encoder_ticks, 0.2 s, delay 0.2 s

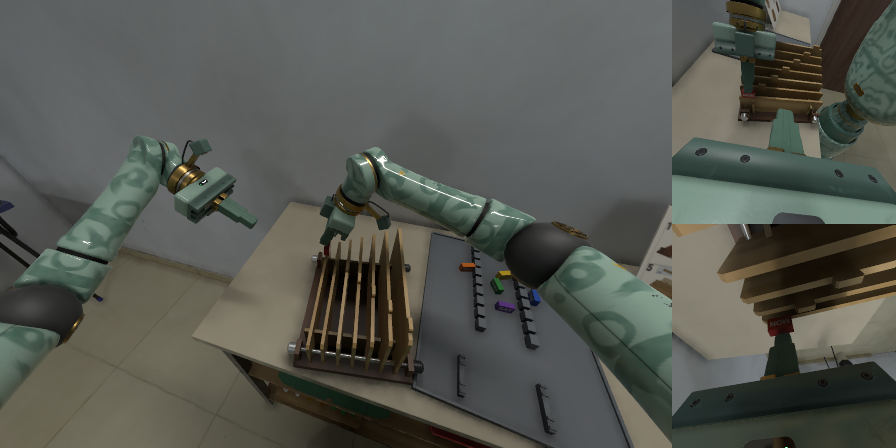R joints 83 13 -73 74 -125 89 -52, 571 26 912, 5 41 -91, -99 13 0, 0. L joints 64 33 -30 74 157 -129 -24, 528 175 1009, -27 -82 -50, -95 31 1, 0. Torso joints 279. Base. Head 0 42. Camera 174 0 1320, 74 0 -67, 0 -100 0
2993,2198,1214,2891,625,3065,1455,0,2780,2426,1702,2889,3837,577,1775,0,279,0,0,2048,2049,2526

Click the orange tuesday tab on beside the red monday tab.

2995,2197,1214,2888,627,3067,1453,0,2779,2426,1702,2889,3836,578,1774,0,279,0,0,2048,2049,2528
